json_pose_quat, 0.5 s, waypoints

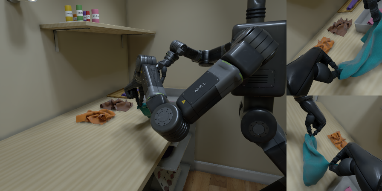R 425 -117 981, -1 12 -99, 87 49 5, 0, tips 15 38 125, 17 52 126, 7 45 63, -10 43 56, -22 42 51. L 468 53 924, -7 -12 -99, -89 46 0, 0, tips 16 -37 124, 17 -51 125, 6 -45 63, -10 -43 56, -22 -42 51. Base. Camera 84 926 1191, 37 -90 -24, -93 -38 -2
{"right": {"position": [0.425, -0.117, 0.981], "rotation": [0.033, -0.504, -0.862, -0.050], "gripper": 0.000, "thumb": [0.015, 0.038, 0.125], "index": [0.017, 0.052, 0.126], "middle": [0.007, 0.045, 0.063], "ring": [-0.010, 0.043, 0.056], "little": [-0.022, 0.042, 0.051]}, "left": {"position": [0.468, 0.053, 0.924], "rotation": [0.061, 0.519, -0.852, 0.035], "gripper": 0.000, "thumb": [0.016, -0.037, 0.124], "index": [0.017, -0.051, 0.125], "middle": [0.006, -0.045, 0.063], "ring": [-0.010, -0.043, 0.056], "little": [-0.022, -0.042, 0.051]}, "base": [0.000, 0.000, 0.000]}

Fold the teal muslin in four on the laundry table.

{"right": {"position": [0.425, -0.112, 0.986], "rotation": [0.029, -0.511, -0.857, -0.052], "thumb": [0.019, 0.070, 0.111], "index": [0.023, 0.020, 0.109], "middle": [0.007, 0.044, 0.063], "little": [-0.021, 0.040, 0.052]}, "left": {"position": [0.468, 0.058, 0.929], "rotation": [0.057, 0.534, -0.843, 0.038], "thumb": [0.019, -0.064, 0.112], "index": [0.023, -0.024, 0.110], "little": [-0.021, -0.041, 0.052]}}
